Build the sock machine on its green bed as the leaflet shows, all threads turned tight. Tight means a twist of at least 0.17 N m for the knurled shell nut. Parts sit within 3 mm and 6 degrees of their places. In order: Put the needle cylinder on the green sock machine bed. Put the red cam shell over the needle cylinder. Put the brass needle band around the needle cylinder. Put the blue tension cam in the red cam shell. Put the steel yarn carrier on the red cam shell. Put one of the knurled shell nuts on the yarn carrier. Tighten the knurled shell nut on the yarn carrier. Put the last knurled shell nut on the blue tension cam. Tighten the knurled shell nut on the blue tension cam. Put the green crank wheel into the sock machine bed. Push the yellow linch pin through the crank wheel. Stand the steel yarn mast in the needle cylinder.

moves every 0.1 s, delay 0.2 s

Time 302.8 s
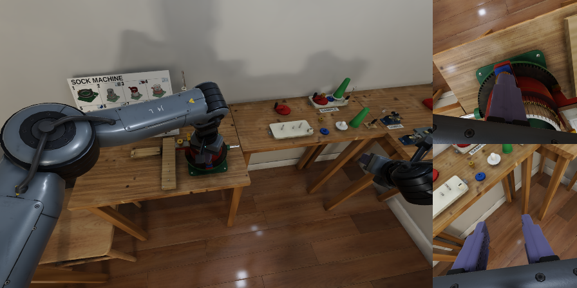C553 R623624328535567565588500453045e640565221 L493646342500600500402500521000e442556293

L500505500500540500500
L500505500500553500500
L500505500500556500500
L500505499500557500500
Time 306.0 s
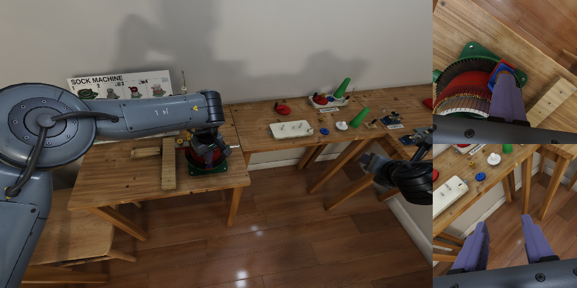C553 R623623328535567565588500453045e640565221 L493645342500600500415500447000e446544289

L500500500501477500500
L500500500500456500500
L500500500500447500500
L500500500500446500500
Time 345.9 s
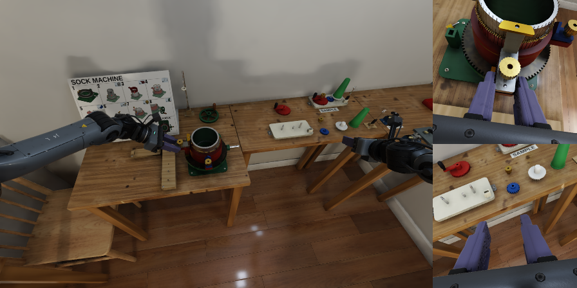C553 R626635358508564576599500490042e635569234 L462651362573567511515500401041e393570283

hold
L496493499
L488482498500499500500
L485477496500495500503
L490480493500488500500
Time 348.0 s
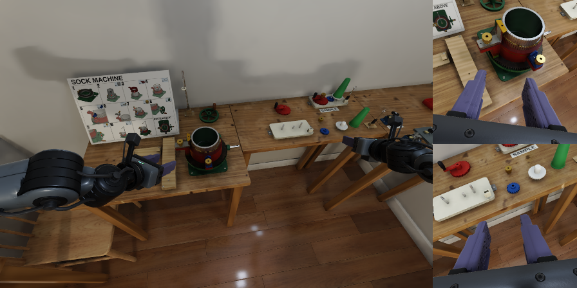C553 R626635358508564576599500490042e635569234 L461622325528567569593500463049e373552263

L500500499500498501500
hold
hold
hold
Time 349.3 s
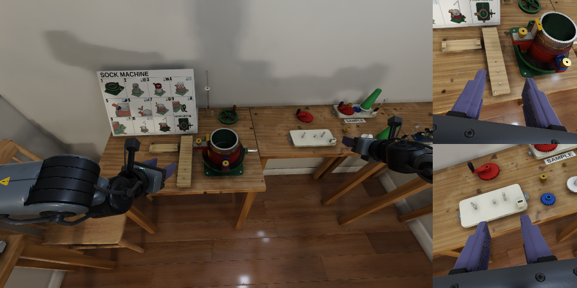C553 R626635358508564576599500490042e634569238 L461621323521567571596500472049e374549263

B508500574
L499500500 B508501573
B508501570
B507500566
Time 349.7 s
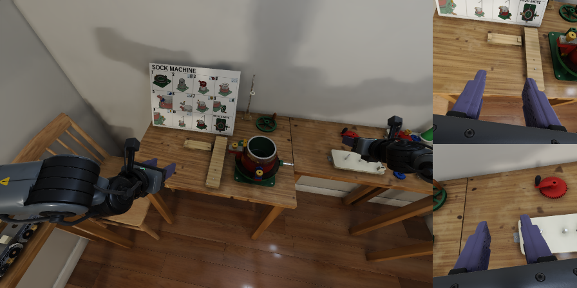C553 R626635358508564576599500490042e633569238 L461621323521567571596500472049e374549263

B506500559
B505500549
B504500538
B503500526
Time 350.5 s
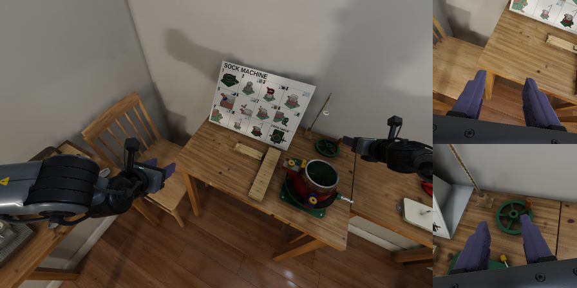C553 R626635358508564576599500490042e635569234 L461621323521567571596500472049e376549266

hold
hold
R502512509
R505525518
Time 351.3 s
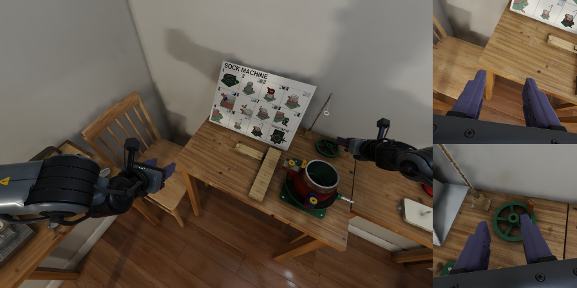C553 R629648367507565576600500491042e628575244 L461621323520567571596500472049e376549266

R507531523
R506525519
R503514511
R501504503
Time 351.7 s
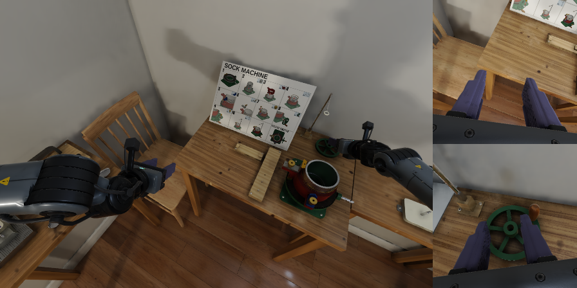C553 R632662377507565576600500491042e617585256 L461621323520567571596500472049e376549266

R501500500500500500500
hold
hold
R501513505500500500497
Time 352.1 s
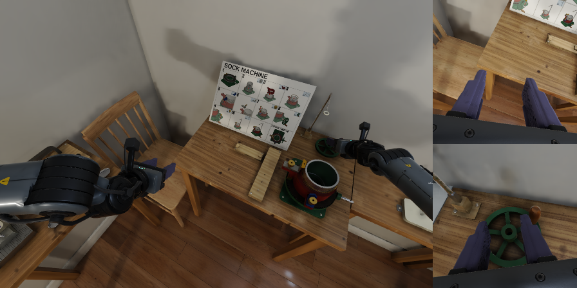C553 R632663378507564576600500491042e616586257 L461621323521567571596500472049e376549266

R503526509
R501527507
R501520503
R501510501
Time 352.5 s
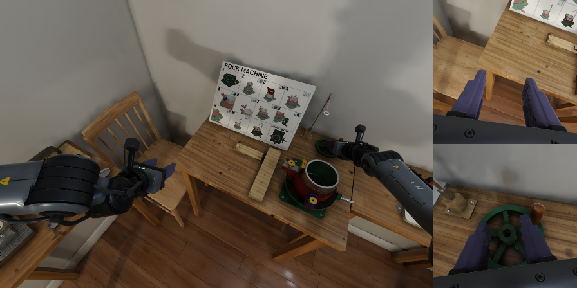C553 R632672381507565576600500491039e608594262 L461621323520567571596500472049e376549266

hold
hold
R500500500500500500461
hold
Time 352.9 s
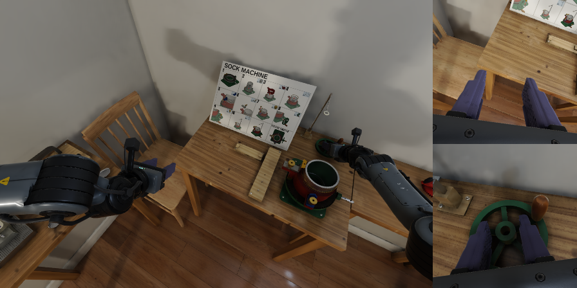C553 R632674381507564576600500491039e605596263 L461621323521567571596500472049e376549266

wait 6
R501500500
hold
hold
hold
R501490499500501503500
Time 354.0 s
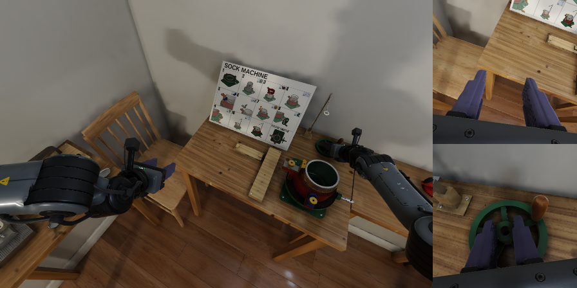C553 R633674381507564576600500491024e605596263 L461621323521567571596500472049e376549266

R501480497501502507500
R504477490502504512500
R504483481502505516500
R504488474502505517500
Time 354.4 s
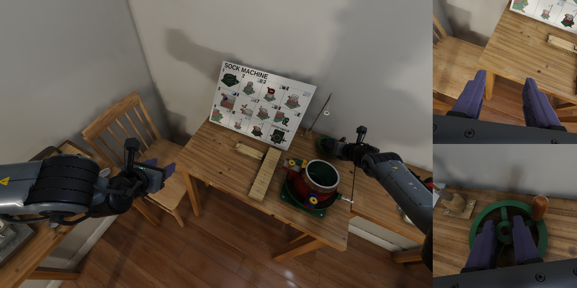C553 R633667378502564577598514486024e613591258 L461621323521567571596500472049e376549266

R505490470502505517500
R505491467502505516500
R505492465502505516500e527492461
R505493464503505517500
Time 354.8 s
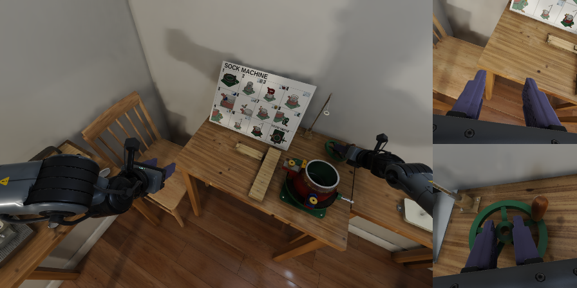C553 R635663366493561579591535480024e627588243 L461621323521567571596500472049e376549266

R505494463503506516500
R504495463502506516500
R503494463502505516500
R503495464502505516500
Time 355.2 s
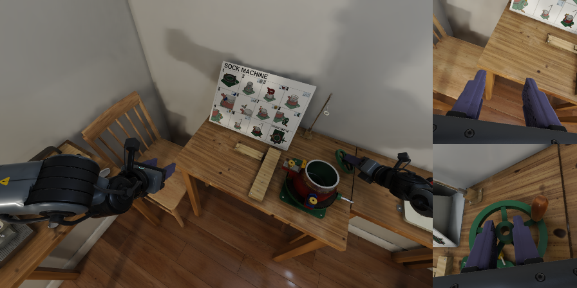C553 R637660349486556582577558474024e637586226 L461621323521567571596500472049e376549266

R502496464502505516500
R500496464502506516500
R499496465502506516500
R498497467503506517500
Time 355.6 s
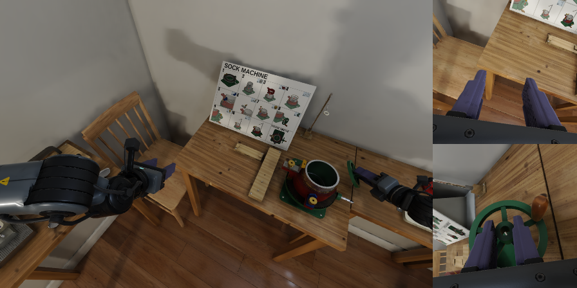C553 R638658333480549585558575470024e641583210 L461621323521567571596500472049e376549266

R497497468503506517500
R495498469502505516500
R494499470502505516500
R493500472503506517500
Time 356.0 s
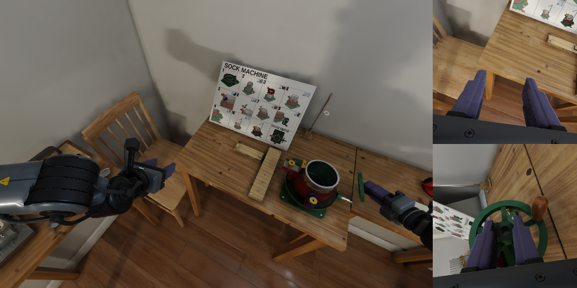C553 R636657318477541588535588468024e643580199 L461621323521567571596500472049e376549266

R491501474503507517500
R490502476502506516500
R489503478502505515500
R490503481502505514500
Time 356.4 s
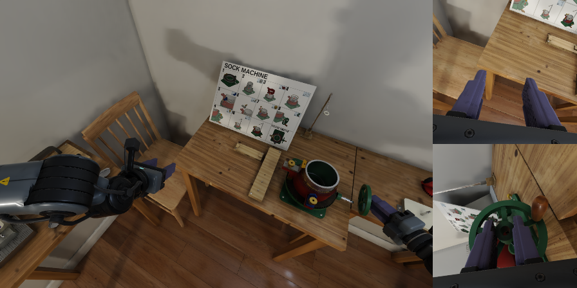C553 R632658307476532592508595469024e643578193 L461621323521567571596500472049e376549266

R490504485502505513500
R492503490502504509500
R494502493502502506500
hold
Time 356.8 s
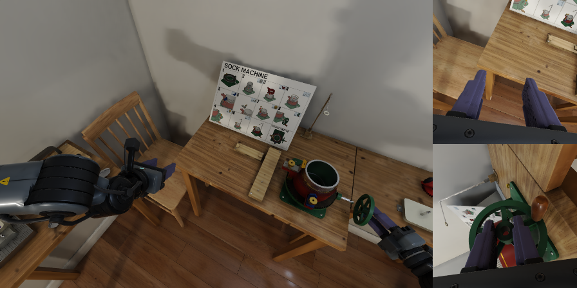C553 R628659300478525594488595472024e643579192 L461621323520567571596500472049e376549266

hold
hold
hold
hold
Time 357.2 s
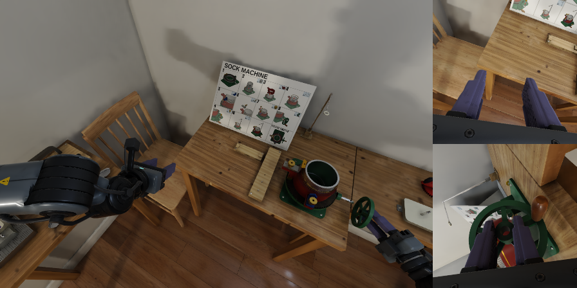C553 R627660299478524595485595473024e643579193 L461621323521567571596500472049e376549266

R504507512
R508513522
R505510520
R501505512500501500500
R499503507
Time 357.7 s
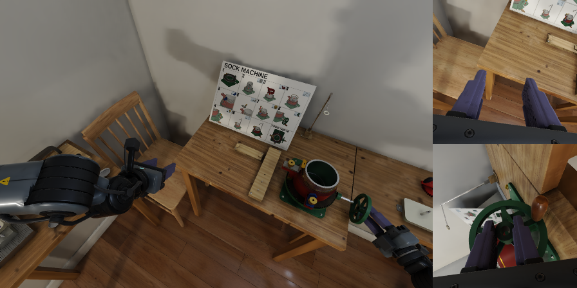C553 R629663305477523595485595473024e642585198 L461621323520567571596500472049e376549266

R497501505
R494500504
R492500504
R489500506
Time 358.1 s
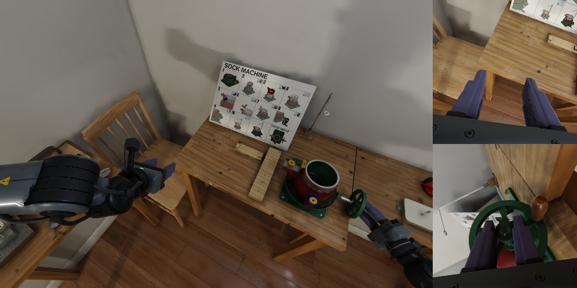C553 R628664308478523595485595473024e642586199 L461621323520567571596500472049e376549266

R487499508
R486499508e500500506
R487499507e499502508
R488499507
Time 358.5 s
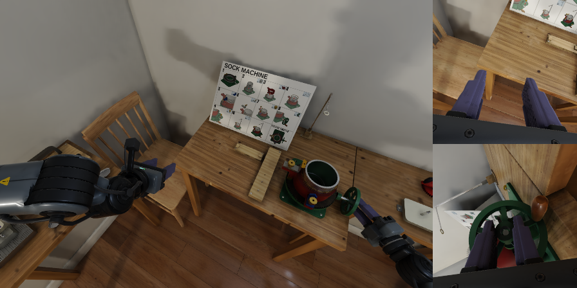C553 R623664310478524595485595473024e642587201 L461621323520567571596500472049e376549266

R489500506
R493500504
hold
hold
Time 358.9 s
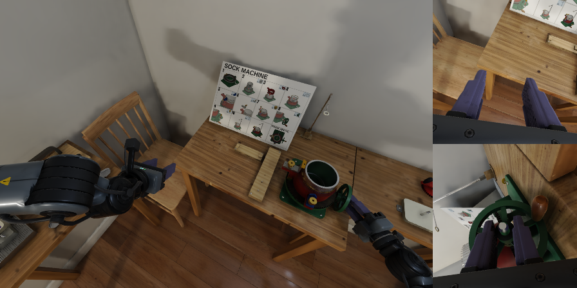C553 R619665313479524595485595473024e641588203 L461621323520567571596500472049e376549266

hold
R497500501500500500514
hold
hold
R497500502500499501500
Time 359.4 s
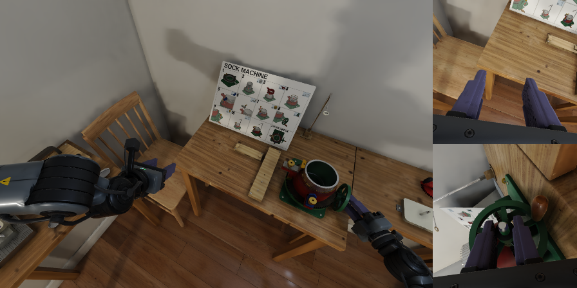C553 R619665313479524595486595473024e641588203 L461621323521567571596500472049e376549266

hold
hold
R507500495500499499500
R518499488500497498500
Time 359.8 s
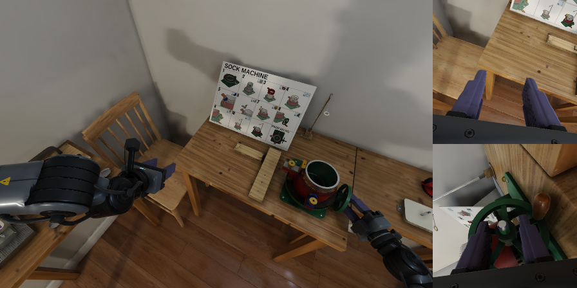C553 R618665314478524595485595473038e641588203 L461621323521567571596500472049e376549266

R526495481498494496497
R528488475496490494500
R527483472495488492500
R525481470494489491500
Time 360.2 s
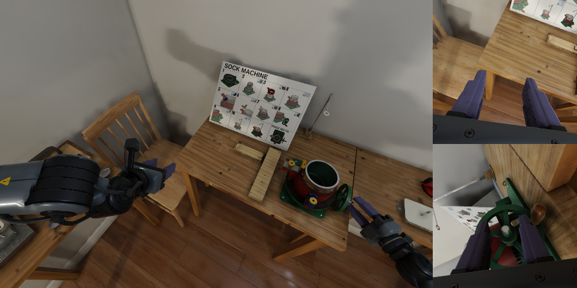C553 R626663307473527592491595470038e643582197 L461621323521567571596500472049e376549266

R523480469493489491497
R523481469492489491500
R522481471492489491500
R521481472492489490500e495480478
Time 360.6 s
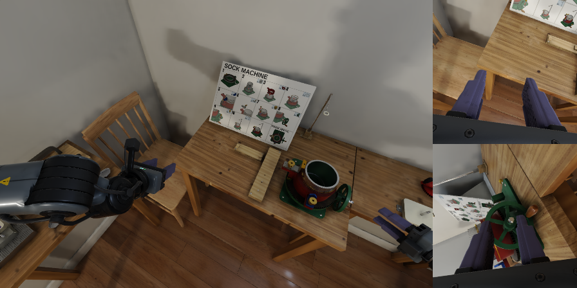C553 R637654294462540584510592461032e642569184 L461621323521567571596500472049e376549266

R521483473491489490496e495483483
R520484474490489490500
R519484475490490489500
R518485476490490489500
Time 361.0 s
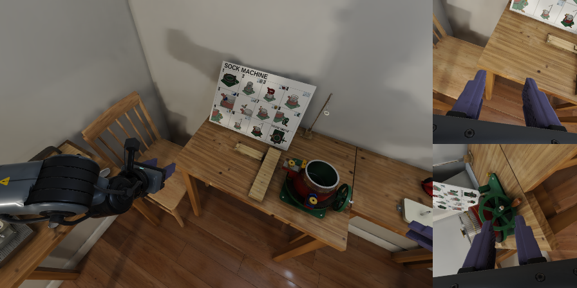C553 R647646281456556570531583453028e640560176 L461621323521567571596500472049e376549266

R517487477489489490497
R517488479489489490500
R517489481489490489500
R515491483489490489500
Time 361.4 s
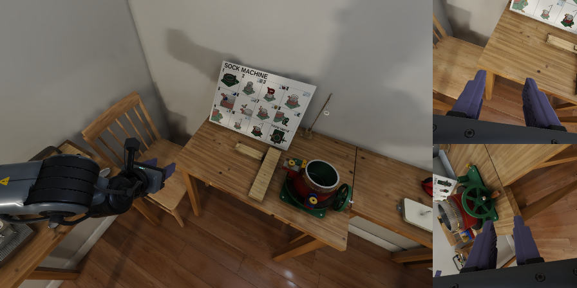C553 R655639271457573553551569448025e639551177 L461621323521567571596500472049e376549266

R515492485488489490497
R515492486488489490500
R514493488488490490500
R514494490488490490500
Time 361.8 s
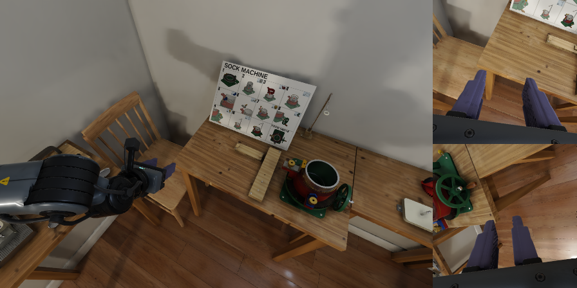C553 R662635263463587533569550448022e638543186 L461621323520567571596500472049e376549266

R514494493488490489500
R514495495488490489500
R514496496488490490500
R514497498488491491500
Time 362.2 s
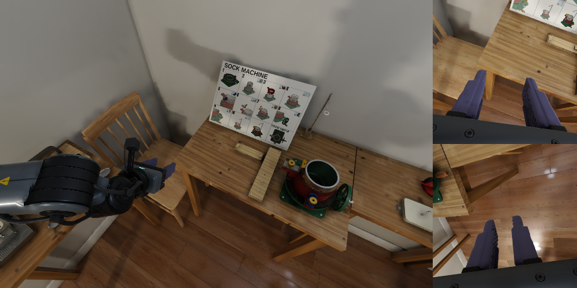C553 R668632259474596512583528452022e635534200 L461621323520567571596500472049e376549266

R515497500488491490500
R515497502487490490500
R512498503490492493500
hold
